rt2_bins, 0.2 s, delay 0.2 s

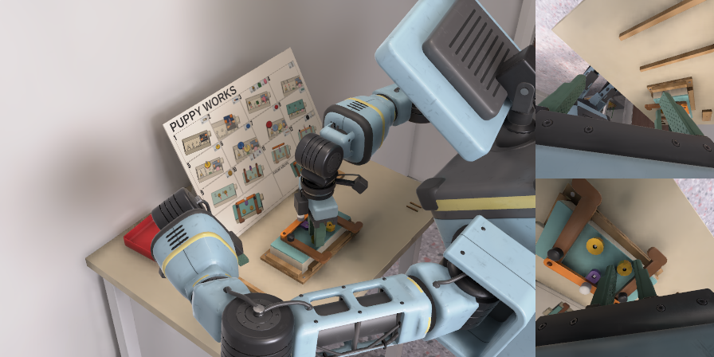R 445 114 66, -1 0 -100, -82 57 0, 27. L 443 339 113, -34 -37 -86, 74 -67 -1, 110. Base. Camera -161 980 1068, 50 -59 -63, -77 -64 -1

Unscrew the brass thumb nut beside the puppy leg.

0 128 128 129 126 127 49 194 128 128 128 128 128 128 0 128 128 128
